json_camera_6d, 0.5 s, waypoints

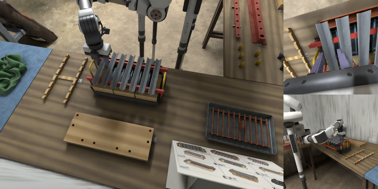R -191 -151 810, 2 48 88, 97 19 -13, 37. Base. Camera 770, -3 -48 -88
{"arm": {"position": [-0.191, -0.151, 0.810], "rotation": [0.227, -0.856, 0.464, 0.974, 0.189, -0.128], "gripper": 0.037}, "base": [0.000, 0.000, 0.000]}

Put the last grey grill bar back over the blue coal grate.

{"arm": {"position": [-0.191, -0.155, 0.802], "rotation": [0.229, -0.857, 0.462, 0.973, 0.190, -0.129], "gripper": 0.033}, "base": [0.000, 0.000, 0.000]}
